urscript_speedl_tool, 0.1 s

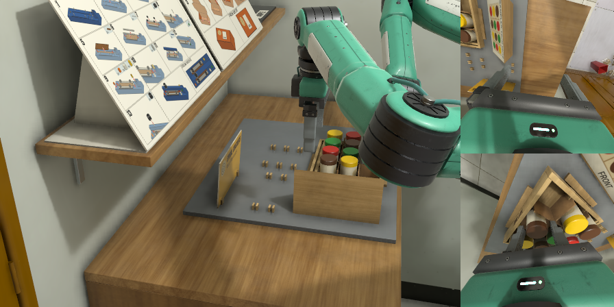R 355 644 1277, -17 94 30, -87 0 -49, 55. L 154 443 981, 0 100 0, -27 0 -96, 110. Base. Camera 723, -1 44 90, 100 2 0

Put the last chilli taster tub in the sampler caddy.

speedl(in_tool([-0.036, -0.005, -0.076, 0.00, 0.00, 0.00]), a=5) # right
rq_move(128) # right
speedl(in_tool([0.000, 0.000, 0.000, 0.00, 0.00, 0.00]), a=5) # left
rq_move(0) # left
set_base([0.000, 0.000, 0.00])
